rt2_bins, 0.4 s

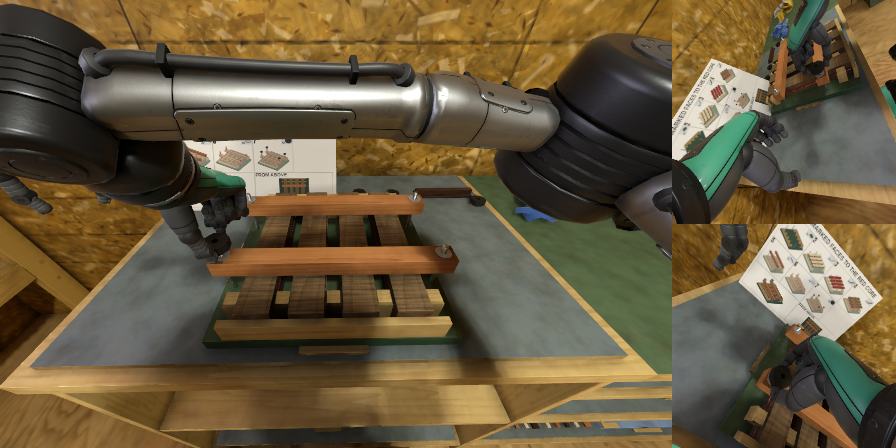R 423 169 519, 0 0 -100, 99 11 0, 18, tips 16 24 124, 15 69 125, 6 45 62, -10 42 56, -22 42 51. L 474 390 558, 0 0 -100, -44 90 0, 55, tips 15 -12 124, 21 -82 126, 4 -81 125, -13 -82 122, -28 -84 109. Base. Head 0 26. Camera 192 0 738, 78 0 -63, 0 -100 0

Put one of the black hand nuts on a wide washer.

0 127 129 125 128 128 128 204 127 116 130 126 139 131 128 128 128 128 128 128 128 128 128 128 128 128 128 128 128 110 128 128 128 128 128 128 128 128 128 128 128 128 128 128 128 128 128 128 128 128
